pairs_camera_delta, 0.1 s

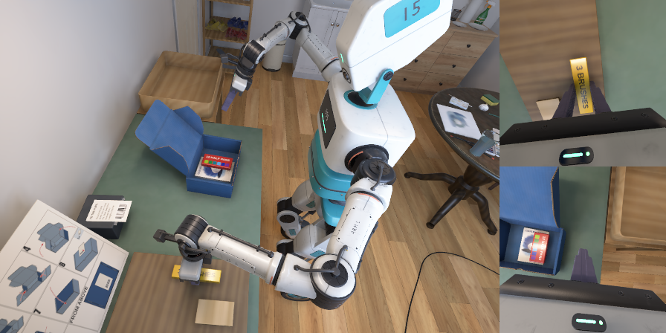R -100 -243 1082, -45 57 69, 9 -74 67, 0. L -156 314 779, -11 66 75, 8 -74 66, 35. Base. Camera 826, 11 -66 -74

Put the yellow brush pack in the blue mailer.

L: position x=+1 y=-8 z=-9 grip=-7
